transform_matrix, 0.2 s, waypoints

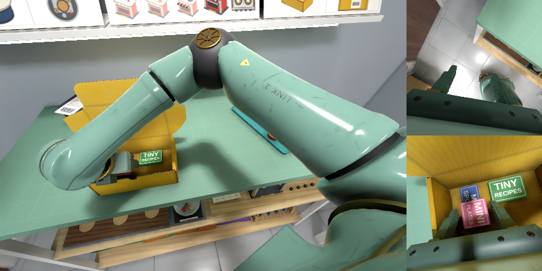R 522 22 35, 50 -19 -85, -37 -93 0, 67. L 408 425 131, 21 0 -98, 0 -100 -1, 70. Base. Head -32 46. Camera 172 -42 437, 59 -37 -72, -52 -85 0
right matrix: 0.788 -0.365 0.495 0.522 -0.310 -0.931 -0.193 0.022 0.531 -0.002 -0.847 0.035; gripper: 0.067
left matrix: 0.979 -0.002 0.205 0.408 -0.003 -1.000 0.005 0.425 0.205 -0.005 -0.979 0.131; gripper: 0.070
base: 0.000 0.000 0.000
head: -0.551 0.800

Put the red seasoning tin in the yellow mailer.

right matrix: 0.788 -0.365 0.495 0.522 -0.311 -0.931 -0.193 0.022 0.531 -0.002 -0.847 0.065
